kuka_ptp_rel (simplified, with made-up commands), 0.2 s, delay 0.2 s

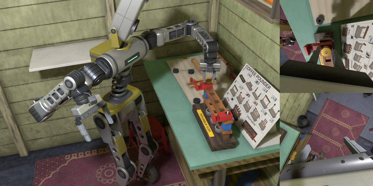R joints 148 99 -106 112 -88 108 -165, 336 -471 422, 42 0 -91, 0 -100 0, 110. L joints 87 72 -87 114 -90 91 159, 387 321 232, 0 0 -100, 89 45 0, 38. Torso joints 469. Base. Camera 1027 -1013 1162, -54 62 -57, 78 62 -7

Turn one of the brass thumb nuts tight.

L: PTP_REL {A1 -0.02, A2 -0.04, A3 -0.02, A4 -0.01, A5 -0.03, A6 -0.02, A7 0.11}
L: GRIP(27.5)
